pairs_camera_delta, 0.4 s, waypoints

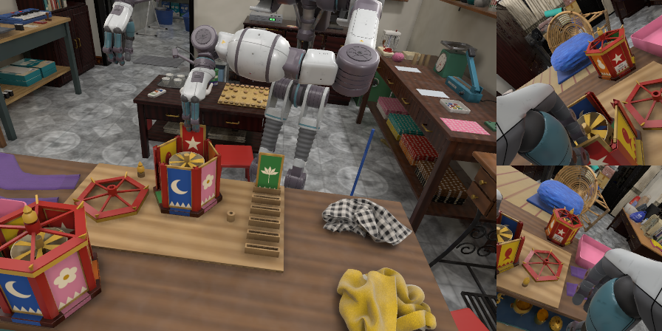R -423 -365 1139, -8 84 54, -27 50 -82, 26, tips 22 35 153, 30 82 155, 6 81 154. L -170 -124 1030, -8 87 49, 5 -49 87, 0, tips 21 -46 153, 30 -66 155, 6 -67 154. Camera 694, 8 -84 -54

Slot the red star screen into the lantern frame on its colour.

R: position x=+0 y=+0 z=+0 grip=-1 thumb thumb_x=+0 thumb_y=+0 thumb_z=+0 index index_x=+0 index_y=+0 index_z=+0 middle middle_x=+0 middle_y=+0 middle_z=+0 | L: position x=-4 y=+41 z=+26 rotation rx=+0.0 ry=-0.1 rz=+0.2 grip=-1 thumb thumb_x=+2 thumb_y=-12 thumb_z=-4 index index_x=-1 index_y=+9 index_z=-4 middle middle_x=+0 middle_y=+5 middle_z=-2
